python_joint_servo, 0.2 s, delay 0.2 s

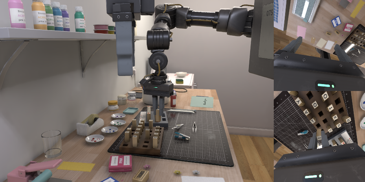R joints 101 26 -120 113 -63 -1 -65, 468 -198 824, 0 0 -100, 86 -50 0, 14. L joints 131 28 -128 90 -75 35 144, 559 299 1071, 0 0 -100, 0 -100 0, 110. Torso joints 678. Base. Camera 537 675 1106, 2 -98 -22, -100 -2 -2
right.servo_j([1.758, 0.456, -2.089, 1.975, -1.104, -0.010, -1.141])
right.gripper.move(0.014)
left.servo_j([2.285, 0.497, -2.230, 1.572, -1.303, 0.614, 2.520])
left.gripper.move(0.110)
torso.move(0.678)
base.move(0.000, 0.000, 0.000)

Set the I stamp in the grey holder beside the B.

right.servo_j([1.788, 0.591, -2.055, 2.012, -1.164, 0.015, -0.387])
right.gripper.move(0.010)
left.servo_j([2.289, 0.494, -2.231, 1.568, -1.306, 0.619, 2.517])
torso.move(0.676)
